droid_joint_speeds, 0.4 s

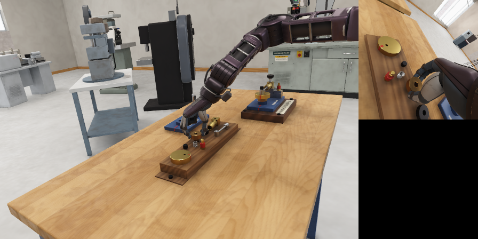R joints 92 43 -114 95 53 -45 65, 580 -153 57, 0 0 -100, 99 15 0, 29, tips 13 17 105, 20 59 105, 5 58 105, -8 34 52, -17 33 47. Torso joints 678. Camera 504 569 379, 16 -92 -35, -99 -13 -10

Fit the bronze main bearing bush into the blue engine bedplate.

[0.18, 0.17, -0.13, -0.40, 0.69, 0.31, -0.87, 0.83, 0.000, 0.000, 0.000, 0.000, 0.000, 0.000, 0.000, 0.000, 0.000, 0.000, -0.001, -0.007, -0.002, 0.002, -0.008, -0.002]
